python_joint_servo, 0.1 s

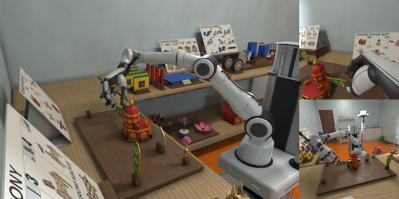R joints 60 42 52 22 110 -83, 567 -417 126, 13 63 -77, 99 -5 13, 24, tips 21 43 177, 34 89 177, 8 89 178, -14 59 84, -31 57 76. Torso joints 221. Base. Camera 985 511 542, -50 -78 -37, -84 54 0
arm.servo_j([1.044, 0.731, 0.912, 0.377, 1.927, -1.451])
arm.gripper.move(0.024)
arm.move_thumb(0.021, 0.043, 0.177)
arm.move_index(0.034, 0.089, 0.177)
arm.move_middle(0.008, 0.089, 0.178)
arm.move_ring(-0.014, 0.059, 0.084)
arm.move_little(-0.031, 0.057, 0.076)
torso.move(0.221)
base.move(0.000, 0.000, 0.000)

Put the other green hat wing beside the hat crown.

arm.servo_j([1.020, 0.687, 0.888, 0.366, 1.943, -1.398])
arm.gripper.move(0.033)
arm.move_thumb(0.021, 0.039, 0.177)
arm.move_index(0.034, 0.093, 0.178)
arm.move_middle(0.009, 0.093, 0.178)
arm.move_ring(-0.014, 0.058, 0.090)
arm.move_little(-0.031, 0.056, 0.080)
